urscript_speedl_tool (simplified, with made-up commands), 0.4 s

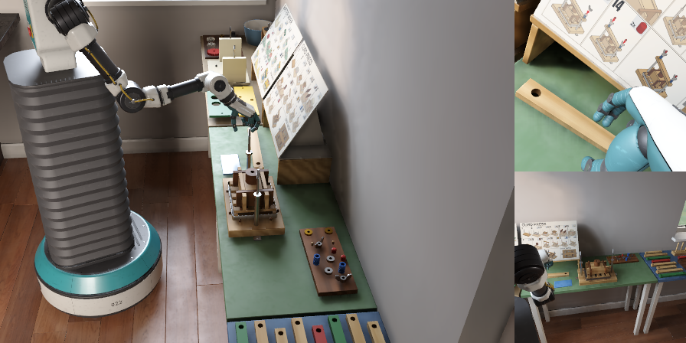R -17 1101 1877, -1 100 -1, 99 1 10, 48, tips 15 15 124, 24 78 125, 7 79 125, -10 40 66, -21 39 60. Base. Camera 1195, 2 57 82, 100 -3 0

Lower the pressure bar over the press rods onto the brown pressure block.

speedl(in_tool([-0.021, 0.053, 0.080, 0.00, 0.02, 0.02]), a=5)
rq_move(127)
set_thumb([0.000, 0.000, 0.000])
set_index([0.000, 0.000, 0.000])
set_middle([0.000, 0.000, 0.000])
set_ring([0.000, 0.000, 0.000])
set_little([0.000, 0.000, 0.000])
set_base([0.000, 0.000, 0.000])
